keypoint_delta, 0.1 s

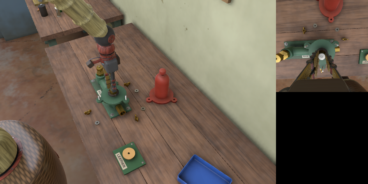R -147 767 778, 0 100 0, 45 0 -89, 23. Camera 902, -3 72 69, 100 3 0

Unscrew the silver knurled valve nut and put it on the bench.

R500500500491500481507499520
